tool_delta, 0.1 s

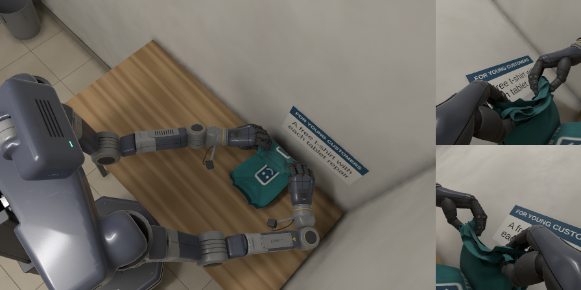R 365 1207 428, -2 57 82, -1 -82 57, 3, tips 17 42 122, 22 60 126, 5 60 125, -13 55 122, -28 55 109. L 281 1205 505, 85 53 -4, -53 85 2, 3, tips 16 -41 122, 21 -59 125, 4 -58 125, -13 -53 121, -27 -55 109. Base. Camera 2163, 9 92 39, 100 -10 0

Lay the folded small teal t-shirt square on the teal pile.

R508494497500500500497t502523489i498482493m500492496r501498500l500500500 L506506497500501501497t502476488i499518493m500507497r500500500l500500500 B500500500
